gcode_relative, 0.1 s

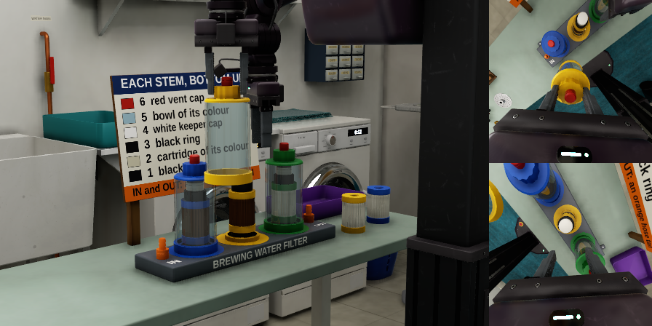R 399 -52 1016, -1 -1 -100, 89 -46 0, 58. L 303 127 1135, 1 -1 -100, -68 -73 0, 46. Base. Camera -694 1011 1218, 72 -67 -16, -68 -73 0

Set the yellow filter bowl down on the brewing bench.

T1 G91 G1 X2.5 Y8.6 Z-6.2
T2 G91 G1 X-1.0 Y10.5 Z-4.0 A-0.4 B-0.3 C-0.6 S37.1
